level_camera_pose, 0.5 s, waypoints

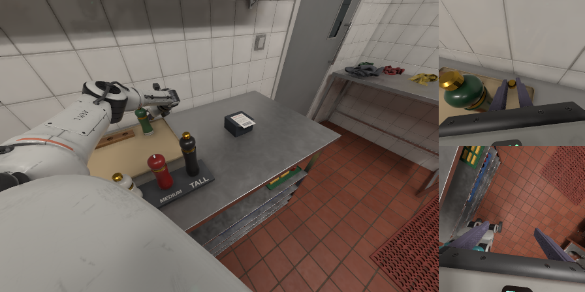R 475 179 -24, 0 100 0, 81 0 -59, 128. L -379 445 720, -66 61 43, 54 0 84, 24. Base. Head 36 43. Camera 503, 0 68 73, 100 0 0
R619545244500600500581500441128 L405611430434561543554500584024 B500500500 E500500

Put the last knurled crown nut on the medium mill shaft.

L412586424434562544555500583000
